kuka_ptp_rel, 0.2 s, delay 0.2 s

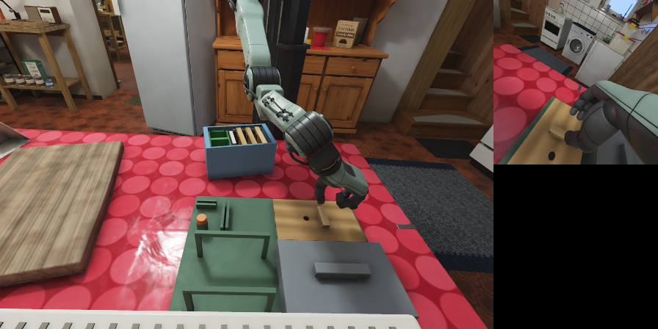R joints -71 51 48 39 -98 -70, 166 660 111, -9 -13 -99, -87 50 1, 34, tips 20 29 148, 30 83 150, 8 83 150, -14 48 80. Torso joints 581. Base. Camera 600 904 539, -43 -67 -60, -86 50 5

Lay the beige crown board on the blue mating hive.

PTP_REL {A1 0.00, A2 -0.01, A3 -0.35, A4 -0.03, A5 0.27, A6 -0.22}
GRIP(34.5)
SET_torso({t1 1.3})
